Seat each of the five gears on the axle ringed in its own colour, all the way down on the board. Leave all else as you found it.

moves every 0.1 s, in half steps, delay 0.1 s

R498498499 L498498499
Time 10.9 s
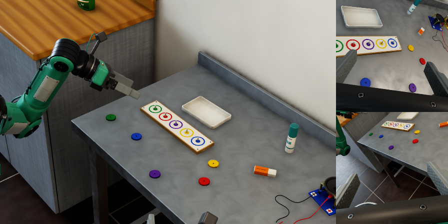C538 R514717438495537593598520497110e459763356 L486731571586551502521469407110e394780597

R498494499 L498492499
R497482497e500484500 L496480498e502482501
R497466497e500468500 L496466498e499468497
R496452498e502456501 L497452497e501454503
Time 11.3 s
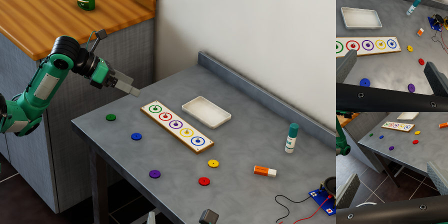C538 R514712438495537593598520497110e459759356 L486725571586551502521469407110e394776597

R496446498e506450502 L499446497e507446509
R498450499e504454502 L498450499e504452506
R498456499e502458501 L498456499e502458501
R499458497e500460500 L496458498e500460500
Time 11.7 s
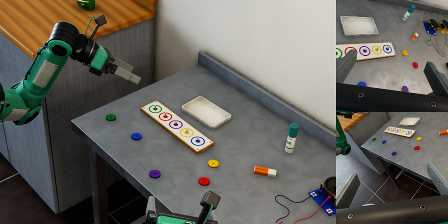C538 R514702438495537593598520497110e460749356 L486716571586551502521469407110e395765598

R497460497e500460500 L496458498e500460500
R496458498e500460500 L498458499e500458500
R496462498e499462502 L499460497e498462499
R499472497e496468500 L499470497e492470492
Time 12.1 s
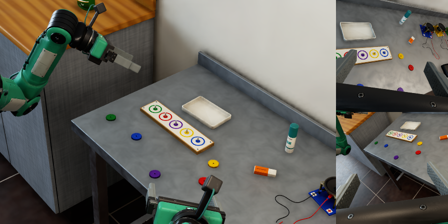C538 R514693438495537593598520497110e459740356 L486706571586551502521469407110e395756598

R499486497 L496486498e492486492
L496496498
hold
hold
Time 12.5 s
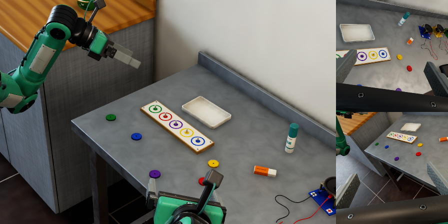C538 R514692438495537593598520497110e459738356 L486706571586551502521469407110e394755597

hold
L501520503504500502490
L507548505507500503479
L507576505512500507500
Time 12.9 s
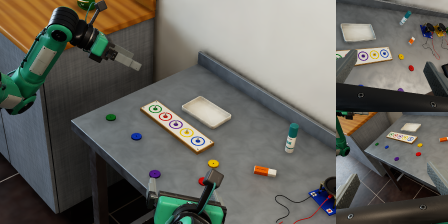C538 R514692438495537593598520497110e459738356 L487711572585552503521471407089e390757594

L506594502519500511490e446530468
R496498498 L503602499523500512500e442526468
L499604497523500512490e442518473
L495602496523500512500e445514476
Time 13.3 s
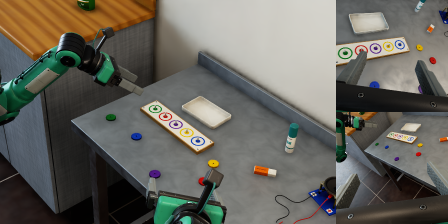C538 R514692438495537593598520497110e459738356 L488734572581558512523488403069e377763587

L495594496519500511489e450510479
L495572496512500507500e460494496
L495548496507500503490e469480515
L496526498e483482514
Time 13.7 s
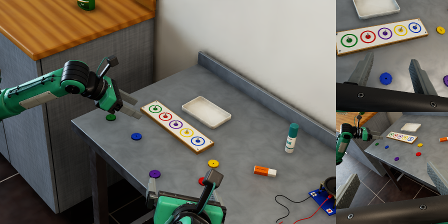C538 R514692438495537593598520497110e459738356 L488751571577561518523500403048e368762586

L498512499e494494504
Le501500498
hold
hold
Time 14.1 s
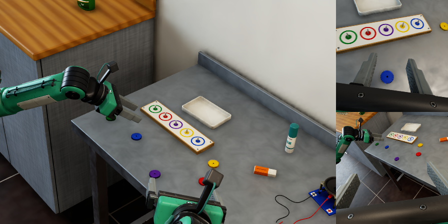C538 R514692438495537593598520497110e459738356 L488752571577561518523500403048e366761586

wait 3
L496496498
hold
L496496498
hold
hold
L498520499
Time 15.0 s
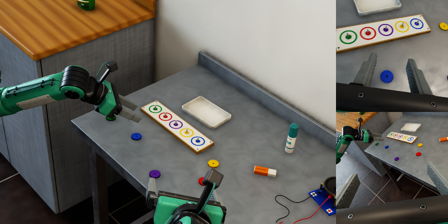C538 R514692438495537593598520497110e459738356 L488752571577561518523500403048e366761586

L501544498e482512481
L501564498502502501500e474500491
L501574498e471488501
L498562499e477494497
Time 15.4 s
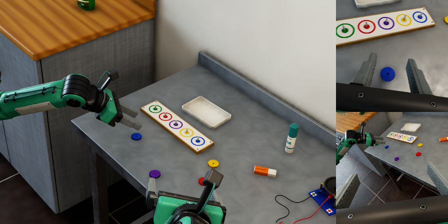C538 R514692438495537593598520497110e459738356 L488765571577561518522501403048e361761584

L496542498e486504487
L498522499
L498510499
hold
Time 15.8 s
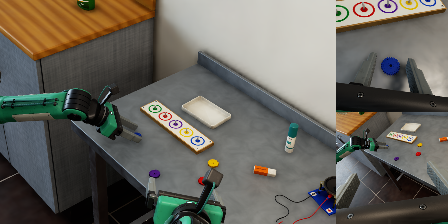C538 R514692438495537593598520497110e459738356 L488772571577561518522501402048e358762582

hold
L498498499499500502474
hold
hold
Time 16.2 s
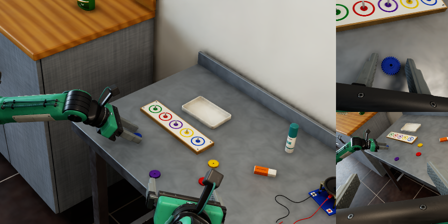C538 R514692438495537593598520497110e459738356 L488772571577562517522500402031e358761583

hold
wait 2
L505478498
L519458495501504498500
L546452489500506500500e570494535
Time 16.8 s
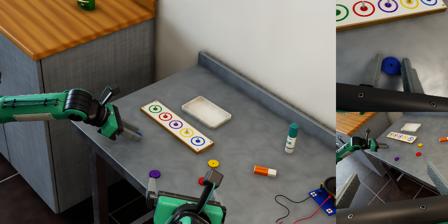C538 R514692438495537593598520497110e459738356 L490768571577561517521501402031e362760585

L572454485500510500500e600496537
L588462483500512500500e609492534
L593474481498512499500e605488528
L593484481499512497500e599490517
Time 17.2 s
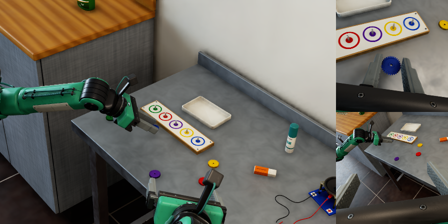C538 R514692438495537593598520497110e459738356 L506761568578562512515501401031e384759593

L595490482501514498500e597492507
L591498481500512500500e591492502
L583506479498510499500e580476513
L558512486e552478510
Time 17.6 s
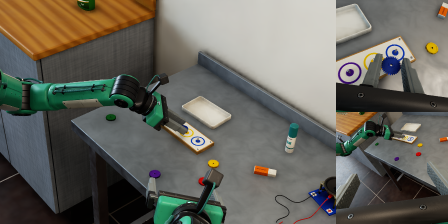C538 R514692438495537593598520497110e459738356 L527760565578562505506500400031e404755595

L534514493501504498500e527494499
L513514495e511506494
L502510496e502508494
hold
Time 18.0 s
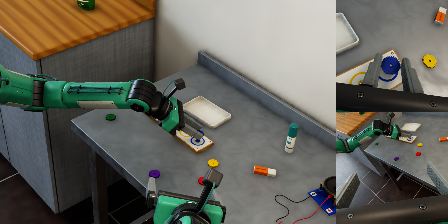C538 R514692438495537593598520497110e459738356 L534763564579561503504501400031e407755595

L496500498
hold
hold
hold
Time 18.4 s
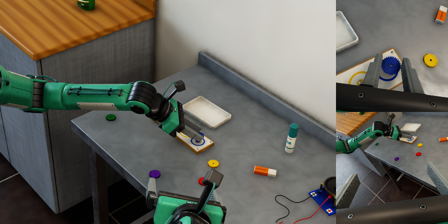C538 R514692438495537593598520497110e459738356 L534764564579561503504501400031e407755595

L497500501
L496504505
L496506505
L498504504
L500502500
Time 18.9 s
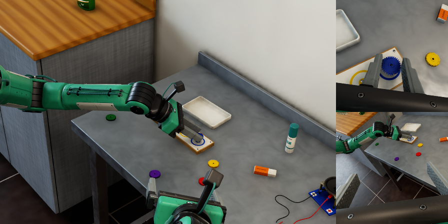C538 R514692438495537593598520497110e459738356 L534765565579561503504501400031e406755595

L499502497
L496504498
L496504498
L496506498
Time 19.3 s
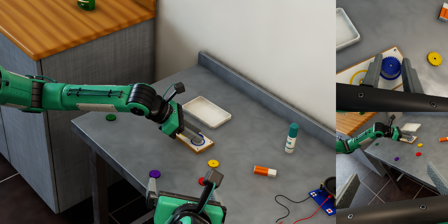C538 R514692438495537593598520497110e459738356 L534766565579561503504501400031e406755595

L496508498
L496508498
L496508498
L496506498
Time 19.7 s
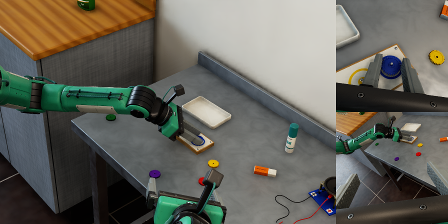C538 R514692438495537593598520497110e459738356 L534769565579561503504501400031e405756594

hold
hold
L498498499499500502510
L498498499499500502507
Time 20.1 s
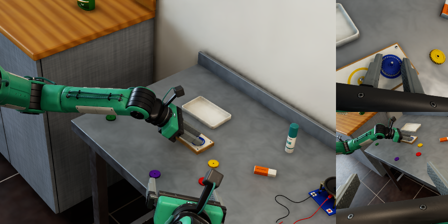C538 R514692438495537593598520497110e459738356 L534769565579561503504500400039e405756595

hold
hold
L498496499
hold
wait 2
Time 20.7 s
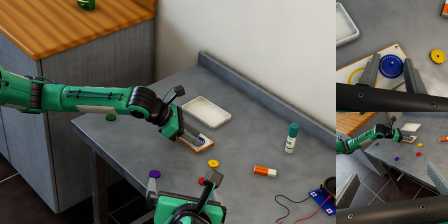C538 R514692438495537593598520497110e459738356 L534769565579561503504500400038e405756595

L502478490501502498500e511502496
L508460477501506498510e523496497
L520456450501512498500e541498491
L531464424500516496500e558492492
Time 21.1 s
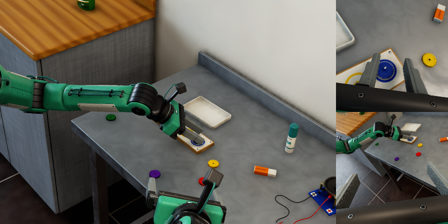C538 R514692438495537593598520497110e459738356 L536763560580561499499500400048e410755594

L535482415500516496500e560490491
L532496420500514496500e553504477
L522508440499510497500e534514471
L511514464498506499500e518514477
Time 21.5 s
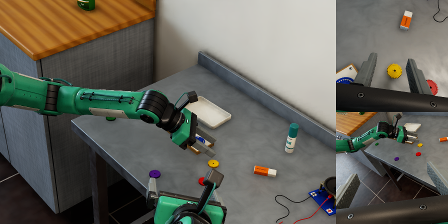C538 R514692438495537593598520497110e459738356 L544762543581559491489500401048e420756590

L505512485e507510488
L500508496e502506494
Le502502496
hold
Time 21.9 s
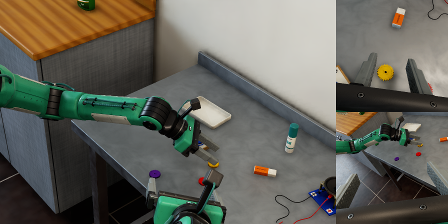C538 R514692438495537593598520497110e459738356 L544764542581558490488500401048e421757589

hold
L498498499
L498500499
L498514504
L497526507e494494508
L497530507e494488513
